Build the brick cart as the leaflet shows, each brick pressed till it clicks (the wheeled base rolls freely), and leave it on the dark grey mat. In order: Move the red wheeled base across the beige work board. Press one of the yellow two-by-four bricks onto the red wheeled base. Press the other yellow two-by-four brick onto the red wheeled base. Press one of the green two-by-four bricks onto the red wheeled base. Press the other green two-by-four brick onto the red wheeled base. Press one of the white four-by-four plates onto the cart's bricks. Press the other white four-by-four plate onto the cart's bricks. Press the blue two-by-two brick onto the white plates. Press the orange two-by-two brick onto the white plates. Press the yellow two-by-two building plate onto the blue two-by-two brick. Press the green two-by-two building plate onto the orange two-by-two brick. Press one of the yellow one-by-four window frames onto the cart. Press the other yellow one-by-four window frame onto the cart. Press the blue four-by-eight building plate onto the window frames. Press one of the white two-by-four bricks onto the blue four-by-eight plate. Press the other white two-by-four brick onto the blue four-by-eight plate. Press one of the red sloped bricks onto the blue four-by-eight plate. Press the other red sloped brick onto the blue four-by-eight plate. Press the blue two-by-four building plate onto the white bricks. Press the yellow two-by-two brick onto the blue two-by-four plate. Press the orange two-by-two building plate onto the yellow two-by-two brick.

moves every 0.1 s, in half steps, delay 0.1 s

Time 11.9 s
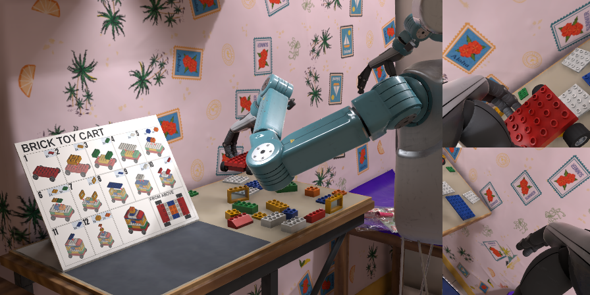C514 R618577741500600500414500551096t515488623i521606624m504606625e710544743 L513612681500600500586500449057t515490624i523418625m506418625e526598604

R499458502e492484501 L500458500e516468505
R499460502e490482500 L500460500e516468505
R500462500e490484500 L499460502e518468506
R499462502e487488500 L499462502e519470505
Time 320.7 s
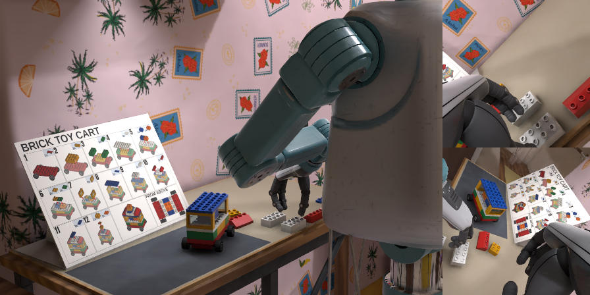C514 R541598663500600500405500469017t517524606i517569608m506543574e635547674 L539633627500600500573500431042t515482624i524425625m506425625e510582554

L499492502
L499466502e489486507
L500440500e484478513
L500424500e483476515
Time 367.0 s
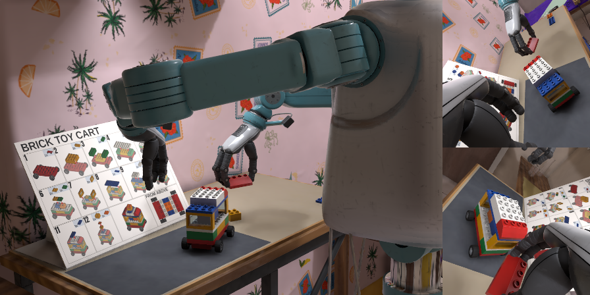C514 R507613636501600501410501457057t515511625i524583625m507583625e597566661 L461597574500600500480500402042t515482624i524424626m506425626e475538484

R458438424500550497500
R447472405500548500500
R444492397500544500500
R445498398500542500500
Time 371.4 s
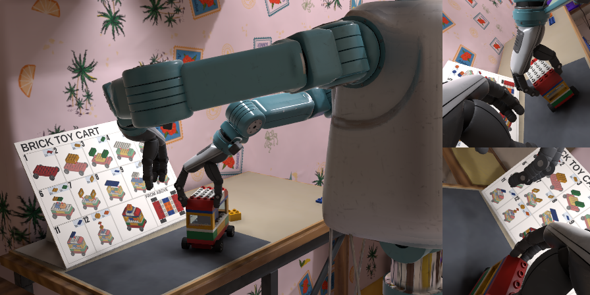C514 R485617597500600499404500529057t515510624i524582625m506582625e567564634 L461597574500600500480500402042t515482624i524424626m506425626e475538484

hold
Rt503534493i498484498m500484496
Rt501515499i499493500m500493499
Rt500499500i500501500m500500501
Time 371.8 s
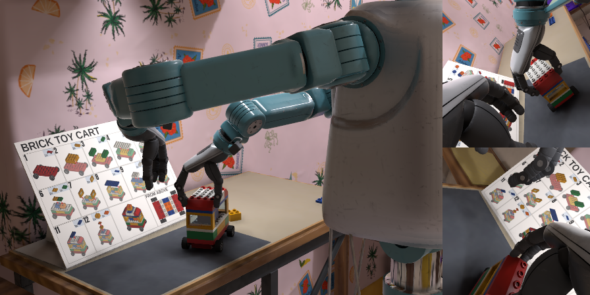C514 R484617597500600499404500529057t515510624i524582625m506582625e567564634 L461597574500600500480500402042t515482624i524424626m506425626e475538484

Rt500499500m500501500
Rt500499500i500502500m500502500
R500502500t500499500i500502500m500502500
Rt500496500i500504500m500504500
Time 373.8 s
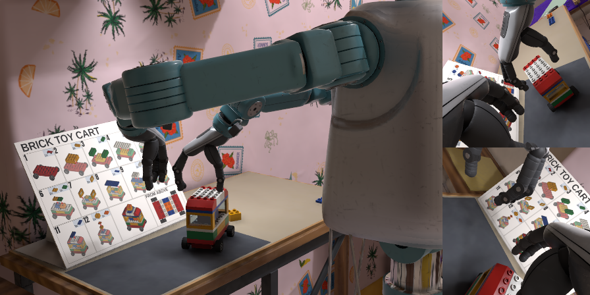C514 R485608597501600498404501528074t515502624i524591625m507591625e565558638 L461597574500600500480500402042t515482624i524424626m506425626e475539484

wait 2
Rt500498500i498503500m499490498
Rt500493500i495509500m498472487
Rt500488500i493511500m499456465
Rt500488499i493510499m500465458
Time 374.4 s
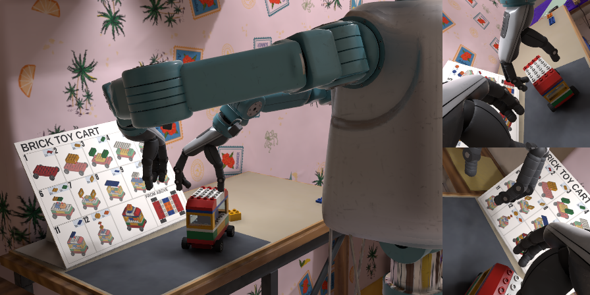C514 R485608597501600498404501529072t515498624i521598625m505572618e565558638 L461597574500600500480500402042t515482624i524424626m506425626e475539484

Ri495506499m501480463
hold
Rm501499492
Ri500501500m501500497
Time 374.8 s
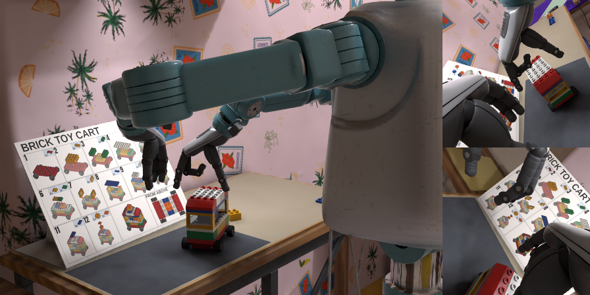C514 R485608597501600498404501528071t515488623i515605624m506544576e565558638 L461597574500600500480500402042t515482624i524424626m506425626e475539484

hold
hold
hold
R523494523500498500500t500508501i500496501
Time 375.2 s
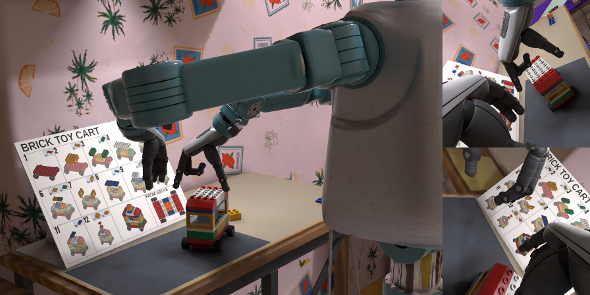C514 R485608597501600498404501528072t515488623i515606624m507544574e565558638 L461597574500600500480500402042t515482624i524424626m506425626e475539484

R547486550500496500500t500514502i500491502
R567482570500494500500t500515500i500489502
R579480580500492500500t500513495i500487498e576488588
R586478585501492498500t500511489i500488494e588480589
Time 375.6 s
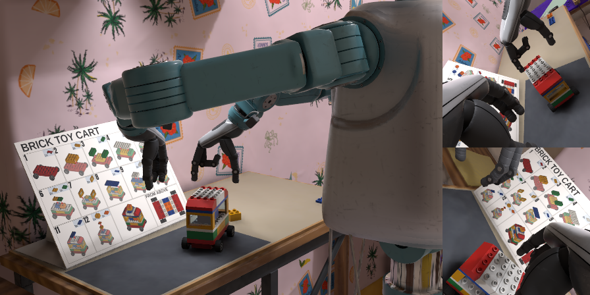C514 R495605608500600498403501525053t515502624i515596626m507544574e573558648 L461597574500600500480500402042t515482624i524424626m506425626e475539484

R588476589501492498500t501512484i500489489e598478582
R589476591500492500500t501509487i501489484e607476574
R589478591500492500500t501511492i501490488
R589490591500490497500t501509497i501490493
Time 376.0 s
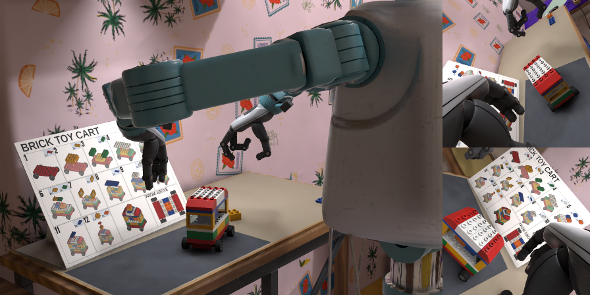C514 R514600626499600499402500520030t516516609i516579612m507544574e594553666 L461597574500600500480500402042t515482624i524424626m506425626e475538484

R589502591500490497500t500505498i499501501
R586524588500492500500t501510497i501495497m500500498
R584544584500492500500t500500499i500496499m499500500
R581560582501492498500t500499500i500499498e604486503
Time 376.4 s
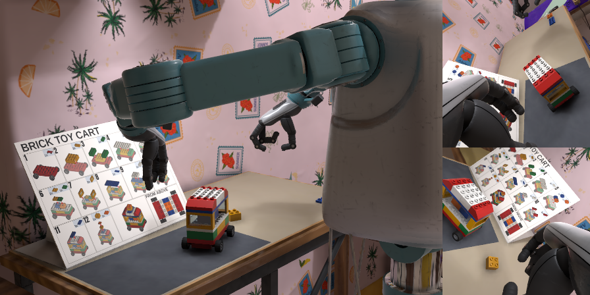C514 R532602645500600499401500513018t517525606i516573608m507544574e620550674 L461597574500600500480500402042t515482624i524424626m506425626e475538484

R578566579501492498500t500497501i500498501m500500501
R576566578500492500500t500504499i501494498m500500499
R577568576498492499500t500501500i500498500m501500500
R576568578500492500500t501504499i501496499m500500499
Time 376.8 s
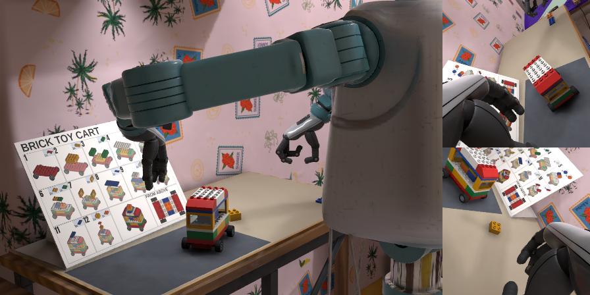C514 R549616662500600500400500507016t517525606i517568607m506544574e640547673 L461597574500600500480500402042t515482624i524424626m506425626e475538484

R575568577500492500500t500498501i499502501m500500501
R568562572500492500500i500502501
R560556563503492500500
R542556543503494500500
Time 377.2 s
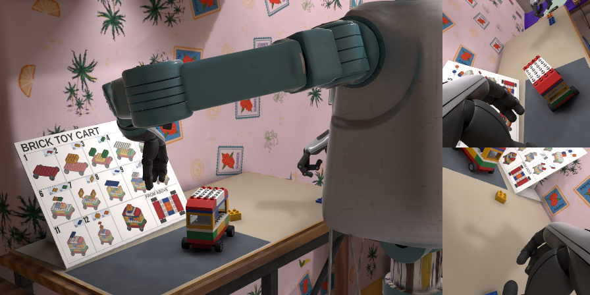C514 R564630677500600499400500501017t517525606i517569607m506544574e649546671 L461597574500600500480500402042t515482624i524424626m506425626e475538484

R524554524500496500500
R510536510
hold
hold
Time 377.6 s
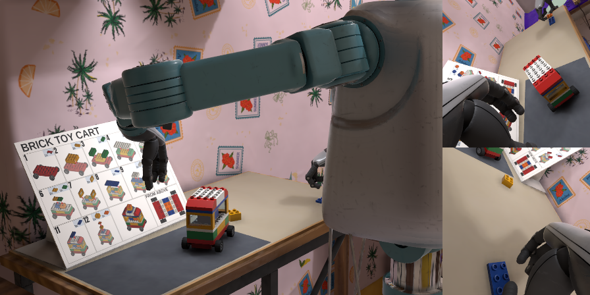C514 R569639682500600500400500499018t517524606i517570608m506544574e649548670 L461597574500600500480500402042t515482624i524424626m506425626e475538484

hold
R503518502501496498500
R503536505
R502538504500498500500e484516500
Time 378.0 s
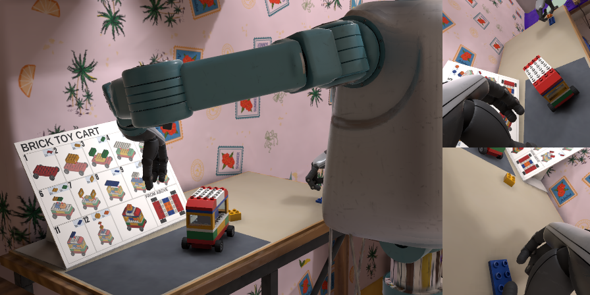C514 R570641682501600500400501497018t517524606i517570608m506544574e649549670 L461597574500600500480500402042t515482624i524424626m506425626e475538484

R500528503
R502514501
hold
hold
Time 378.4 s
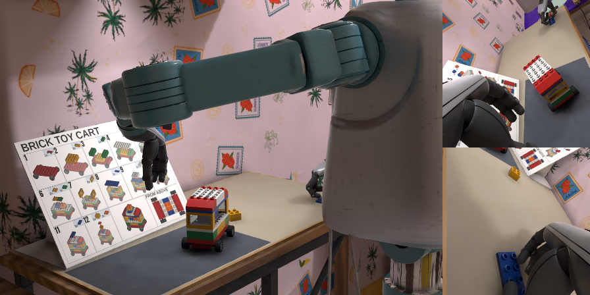C514 R570646683500600500400500497018t517524606i517570608m506544574e646552670 L461597574500600500480500402042t515482624i524424626m506425626e475539484

Rt501503500i500497500
Rt501505500i500495500
hold
Rt500499500i500499500
Rt500506497i501493497m500500498
Rt501512495i503487494m500500497
Rt501518492i503483491m500500497
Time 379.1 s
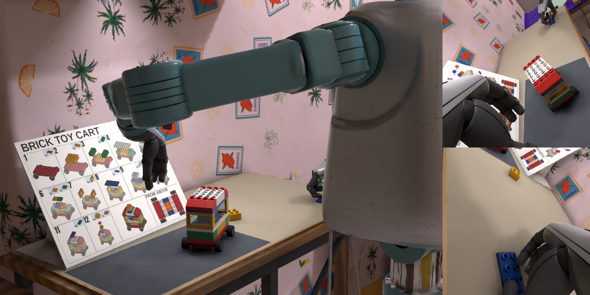C514 R570646683500600500400500497015t517525607i517568608m506544574e646552670 L461597574500600500480500402042t515482624i524424626m506425626e475539484

Rm500500497
Rt502519492i503482491m500500497
Rm500500497
Rm500500497
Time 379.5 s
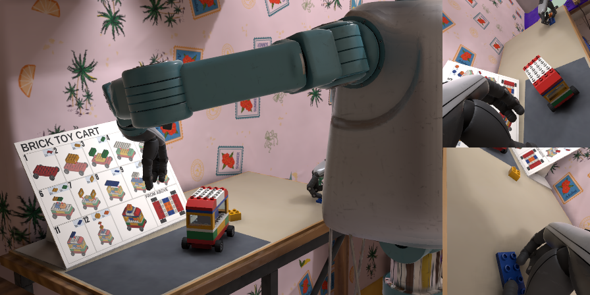C514 R570646683500600500400500497015t517526607i517568608m506544570e646552670 L461597574500600500480500402042t515482624i524424626m506425626e475539484

hold
Rm500500497
hold
Rm500500497
hold
R495486496500502500500
R487458490500506500500m500501498
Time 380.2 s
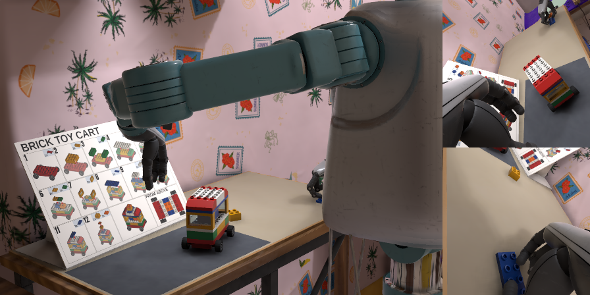C514 R570646683500600500400500497015t517526607i517567608m506544564e646552670 L461597574500600500480500402042t515482624i524424626m506425626e475539484

R476440479500512500500
R466442466500520500500e510488500
R457450458500524500500e505506497
R446444452499528502500
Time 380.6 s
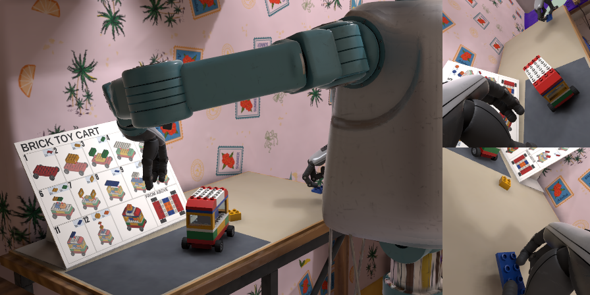C514 R565636678501600500400501505015t517526607i517567608m506545563e648547671 L461597574500600500480500402042t515482624i524424626m506425626e475538484

R433430442499530502500
R427422435500532500500
R424422432500532500500
R424422432500530500500
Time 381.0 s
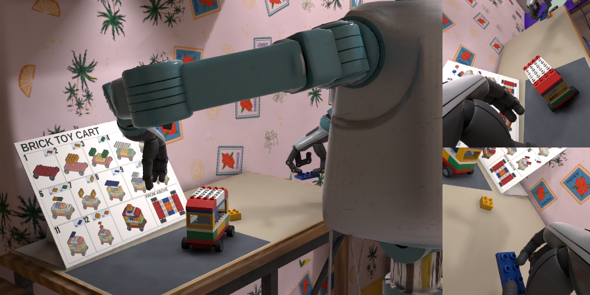C514 R552622667500600500403500526015t517526607i517567608m506545563e644551671 L461597574500600500480500402042t515482624i524424626m506425626e475538484

R426424432500530500500
R423430429500532500500e386518499
R419440426500534500500e366516489
R415462420500534500500e357520471
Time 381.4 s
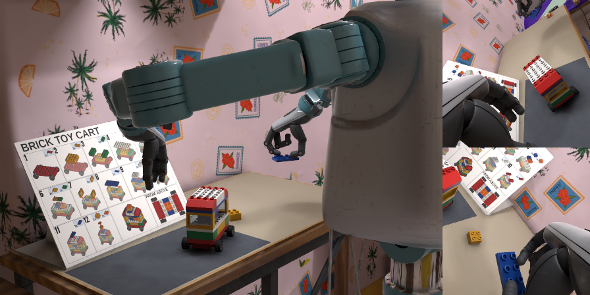C514 R536606652500600500412500547015t517526607i517567608m506545563e624556672 L461597574500600500480500402042t515482624i524424626m506425626e475538484

R410486417500532500500e356520453
R409506415500530500500e360516438
R409520415500530500500e370518423
R409526415500530500500e382520407
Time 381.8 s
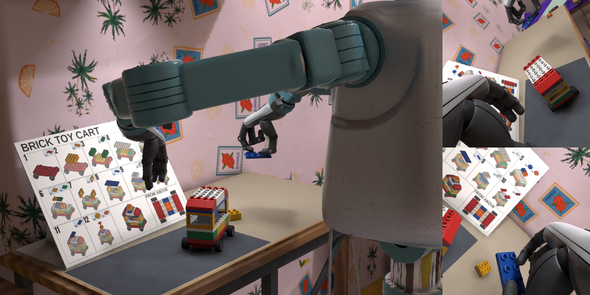C514 R517602635500600499426500567015t517526607i517567608m506545563e594559663 L461597574500600500480500402042t515482624i524424626m506425626e475538484

R409524415500528500500e394514396
R415524420500526500500e406502396
R424524428500524500500e417480404
R442526447500522503500e439478422
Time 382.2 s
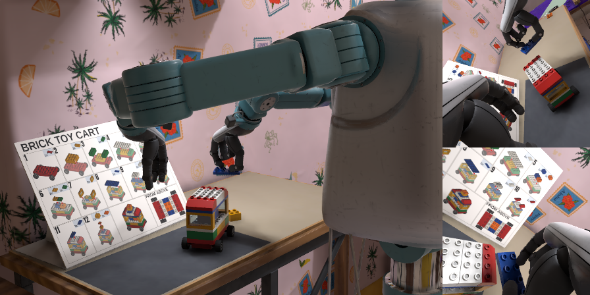C514 R498607617501600499442501581015t517526607i517567608m506545563e571562642 L461597574500600500480500402042t515482624i524424626m506425626e475538484

R462532465500518503500e463492438
R481528482499512502500
R492512494
hold
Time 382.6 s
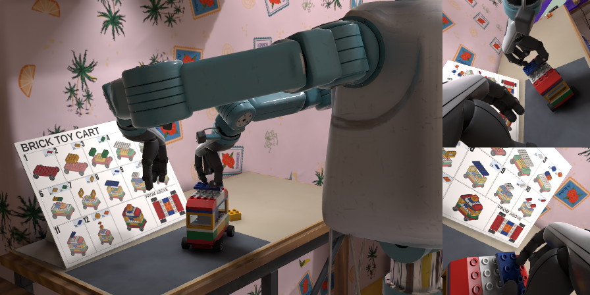C514 R489613609500600499453501588015t517526607i517567608m506545563e561559629 L461597574500600500480500402042t515482624i524424626m506425626e475538484

hold
R500502500502500501500
R500502500
hold
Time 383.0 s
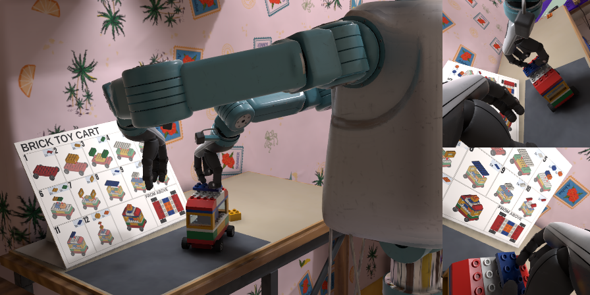C514 R489613609499600499453500589015t517526607i517567608m506545563e561559628 L461597574500600500480500402042t515482624i524424626m506425626e475538484

R500500500498500499500
R498504499498502496500
R498506496498502496500
R498506496
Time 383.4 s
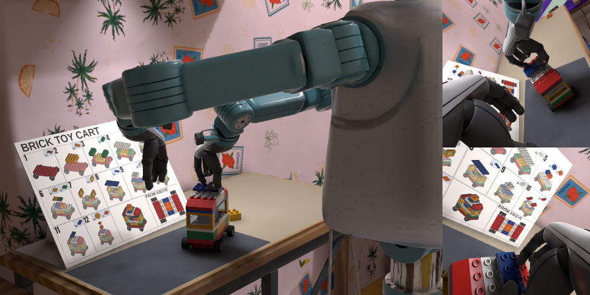C514 R489613609500600499454501589015t517526607i517567608m506545563e561559628 L461597574500600500480500402042t515482624i524424626m506425626e475538484

hold
R500504503
R500508503
R502516501
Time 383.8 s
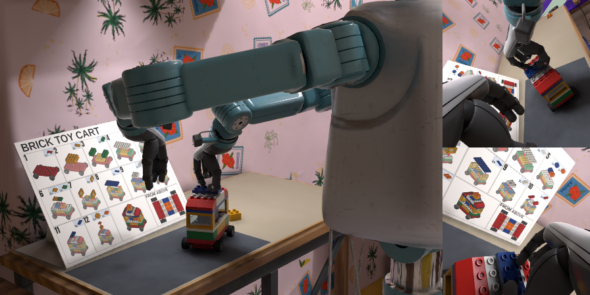C514 R488614608501600498454502589015t517526607i517567608m506545563e561560627 L461597574500600500480500402042t515482624i524424626m506425626e475538484

R500522500498500499500
R500532500497500498500
R502536501
hold
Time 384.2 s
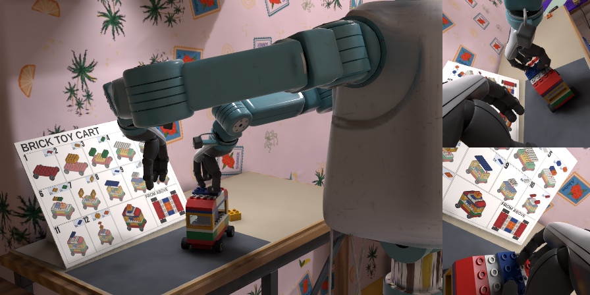C514 R488616608501600497454503589016t517525607i517567607m506545563e561561626 L462597574499600500480500402042t515482624i524424626m506425626e475538484

R502524504
R502510504
R502500504501500498500
R502498501503500500500
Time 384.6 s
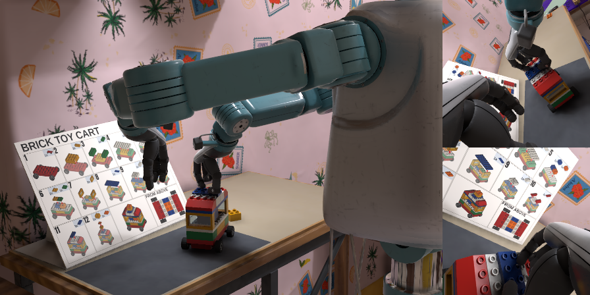C514 R488616608501600497454503589016t517525606i517567606m506545563e561561626 L461597574500600500480500402042t515482624i524424626m506425626e475539484

hold
hold
hold
hold
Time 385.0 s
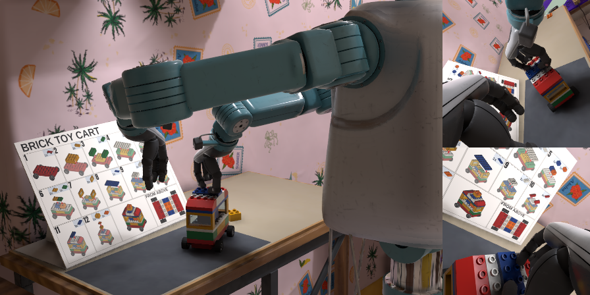C514 R489616609501600498454502589016t517525607i517567607m506545563e561561627 L461597574500600500480500402042t515482624i524424626m506425626e475538484

hold
hold
Rt501511496i502490496
Rt500501500i500499500
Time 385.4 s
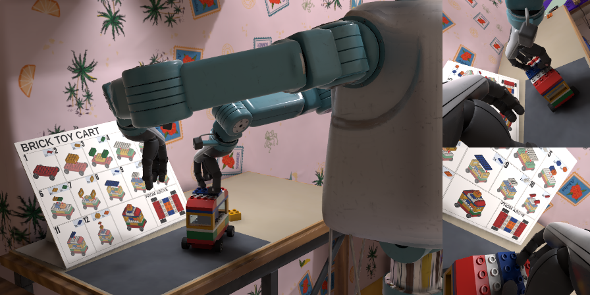C514 R489616609501600498454502589016t517525607i517567607m506545563e561561627 L461597574500600500480500402042t515482624i524424626m506425626e475538484

Rt500499500i500501500
Rt500498500i500502500
hold
Rt500499500
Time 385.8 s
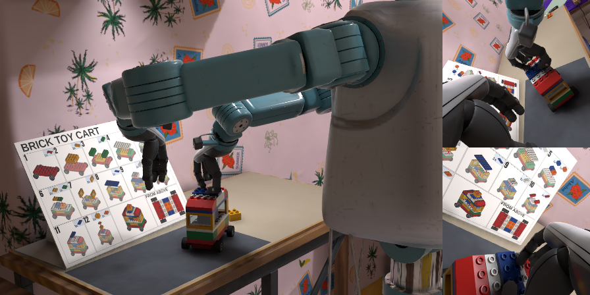C514 R489616609501600498454502589017t517525607i517568607m506545563e561561627 L461597574500600500480500402042t515482624i524424626m506425626e475538484

Rm500499505
Rt500501499m500498507
Rm500498508
Rm500500506
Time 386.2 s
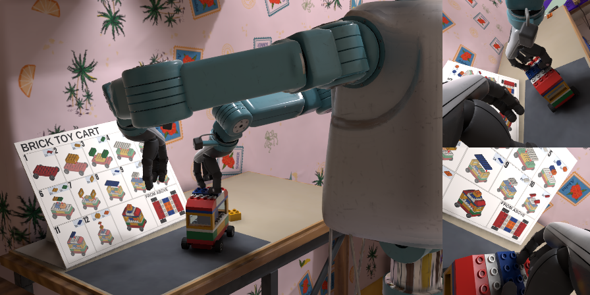C514 R489616608501600498454502589017t517524607i517569608m506544566e561561627 L461597574500600500480500402042t515482624i524424626m506425626e475538484

Ri500501500m500501505
hold
Rm500500502
hold
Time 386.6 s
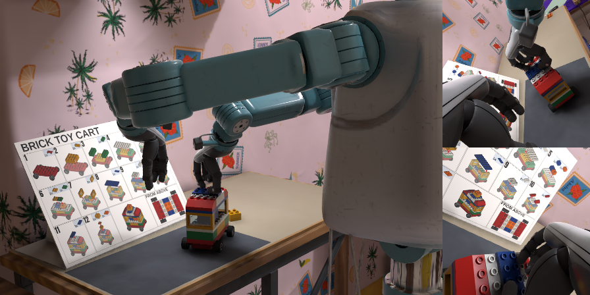C514 R489616609501600498454502589017t517525606i517570608m506544574e561561627 L461597574500600500480500402042t515482624i524424626m506425626e475538484

R503486505 L506496512500498500500
R511458511e502480527 L520488539500492500500
R529444531e510464559 L536480567500486500500
R559456561e535470591 L549474590500482500500
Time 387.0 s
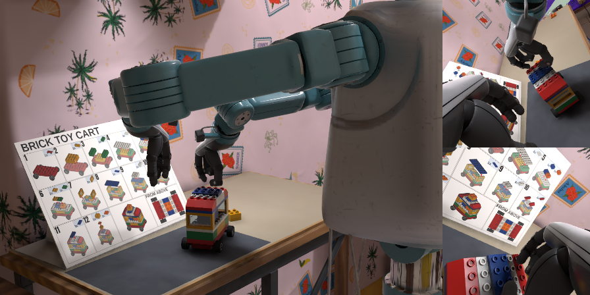C514 R490610610501600498454502589017t517525606i517570608m506544574e562559629 L464596579500600500483500401042t515482624i524424626m506425626e474539486

R580474586500500500500e561488607 L556470600500480500500
R589482593e578496605 L558468607500478500500
R591482595501500498500e587494596 L560480608502478501500
R593482596e596488588 L560502608503476500500
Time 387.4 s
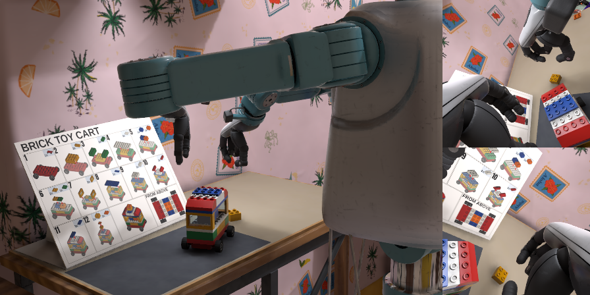C514 R507604627500600499454501589017t517525606i517570608m506543574e573555650 L476590601500600499498499400042t515482624i524424626m506425626e470538502

R593484596501498498500e603484579 L556532603501476498500
R591484595e610482571 L553560595500474500500
R588486592e611480559 L547580586500474500500
R581486584e607478546 L545590579502476501500
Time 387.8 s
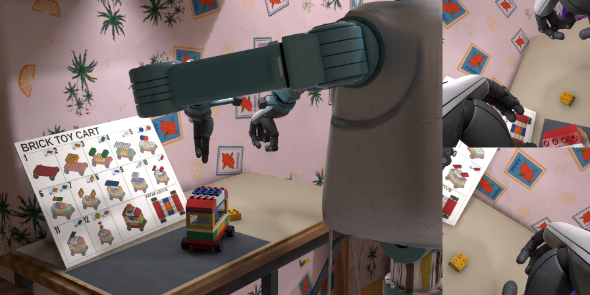C514 R526600647500600500453500588017t517525606i517570608m506543574e595552667 L488598622500600499516499401042t515482624i524424626m506425626e471543525

R570486573500500500500e596476533 L543592577502478501500
R557488560 L543592577502478501500
R541492542 L540588575503478500500
R520496520 L535582566503478500500
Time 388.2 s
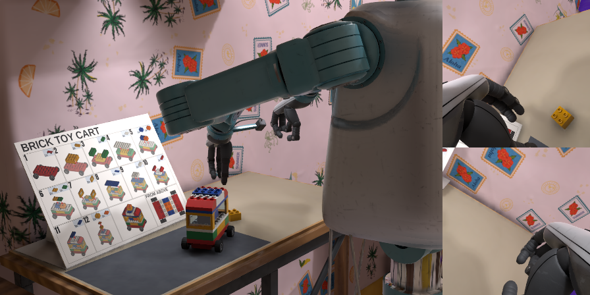C514 R540598662500600500453500588017t517525606i517570608m506543574e615548674 L497616639500600500532500405042t515482624i524424626m506425626e481555544

L527574549500480500500
R500500500 L518570532500484500500
L509556515
L502530504
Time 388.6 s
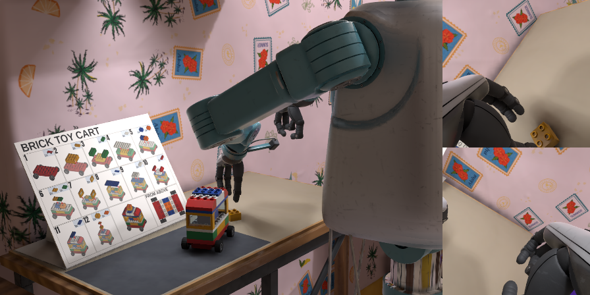C514 R541597663500600500453500588017t517525606i517570608m506543574e619547675 L502631648501600500544499410042t515482624i524424626m506425626e495564557

L498510499
hold
hold
L500520500500498500500
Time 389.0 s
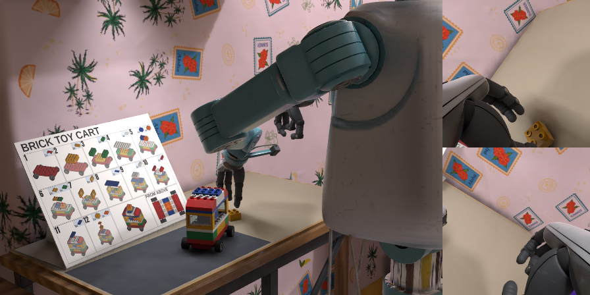C514 R541598663500600500453500588017t517525606i517570608m506543574e619547675 L502633649500600500544500410042t515482624i524424626m506425626e497566557

L501540498
L503544500
L500534500e515508507
L500518500
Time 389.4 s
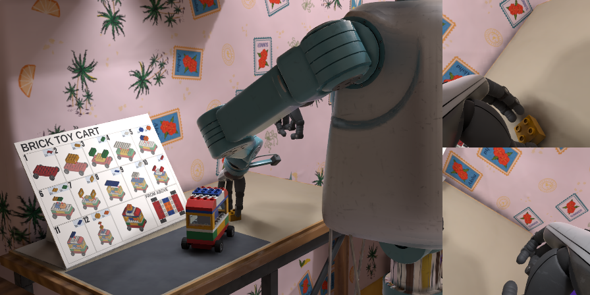C514 R541598663500600500453500588017t517525606i517570608m506543574e619547675 L503641649500600500545500410042t515482624i524424626m506425626e500569558

L500506500
hold
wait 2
Lt500495500i500505500m500506500
hold
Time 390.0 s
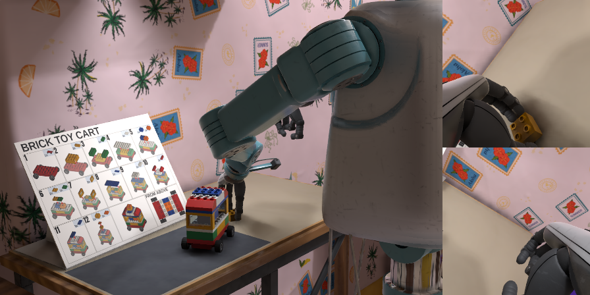C514 R541598663500600500453500588017t517525606i517570608m506543574e619547675 L503642649500600500545500410042t515482624i524424626m506425626e501569559

Li500506500m500506500
Lt500496500i500506500m500506500
Lt500496500i500506500m500506500
Li500506500m500506500
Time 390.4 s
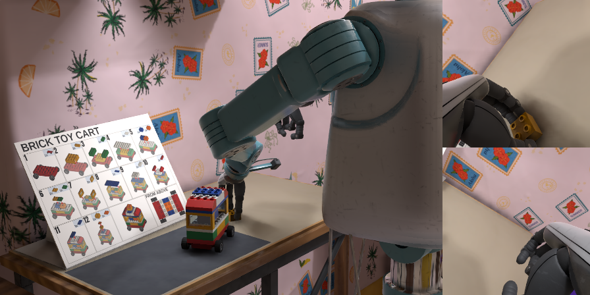C514 R541598663500600500453500588017t517525606i517570608m506543574e619547675 L503642648500600500545500410031t516477624i524431626m506431626e501569559

Lt500494499i500503499m500503498
Lt501479494i499509497m500509496
Lt503466488i498515495m499515493
Lt504463485i497517494m499517492
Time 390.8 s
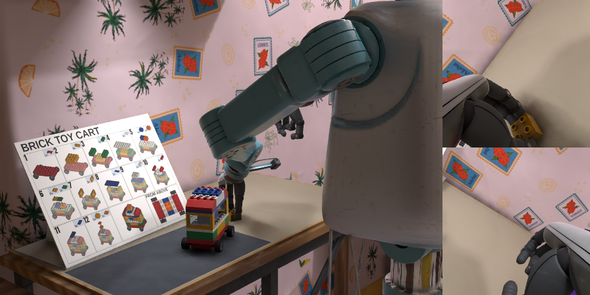C514 R541598663500600500453500588017t517525606i517570608m506543574e619547675 L503642649500600500545500410027t515476624i524434625m506434625e501569559

Lt504463485i497519494m499519492
hold
Li498519493
Lt504464485
